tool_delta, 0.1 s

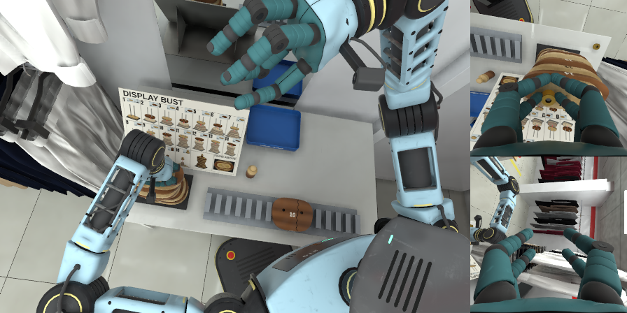R 22 239 180, -86 25 -45, -23 -97 -11, 44, tips 19 -30 131, 19 30 131, -19 30 131, -19 -30 131. L -137 737 194, 0 100 0, -100 0 -1, 0, tips 19 9 127, 19 -4 125, -19 -17 130, -19 17 131. Base. Camera 1006, 9 94 34, 100 -9 0

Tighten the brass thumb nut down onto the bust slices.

R499500500500500500501i500500500m500501500r500499500 L497500500500500500500t500500500i500501500m500516493r500483493 B500500500
